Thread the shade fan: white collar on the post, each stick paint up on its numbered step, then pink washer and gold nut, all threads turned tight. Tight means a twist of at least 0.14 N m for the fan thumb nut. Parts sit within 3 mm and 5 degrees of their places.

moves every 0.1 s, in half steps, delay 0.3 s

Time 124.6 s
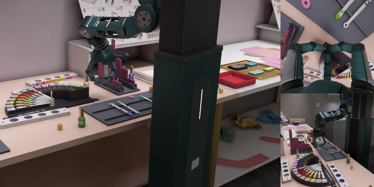C520 R470623624498600499431498428020t500482636i516509636m484509636e511549577

R598510548500528500500
R597510550501528498500
R597512552501526498500
R597512552501526498500
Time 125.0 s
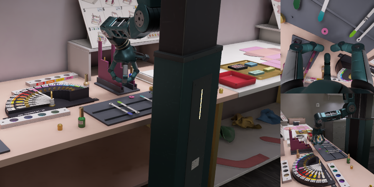C520 R493625634497600498416497445020t500482636i516509636m484509636e509549569

R597512552501528498500
R597514552501528498500
R597514552499526497500
R597514552499526497500
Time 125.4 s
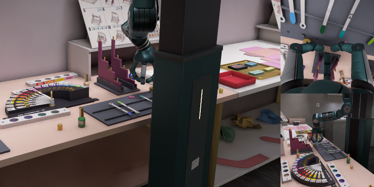C520 R513628645497600499407496463020t500482636i516509636m484509636e503550576

R594512553498526499500
R585512550498524499500
R572512544499520497500
R551510531501516498500
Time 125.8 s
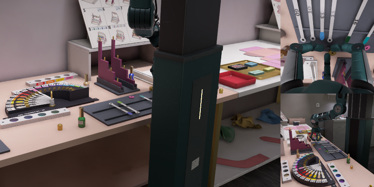C520 R531631653496600498402496479020t500482636i516509636m484509636e503550588

R531506521501510498500
R512502508
hold
hold
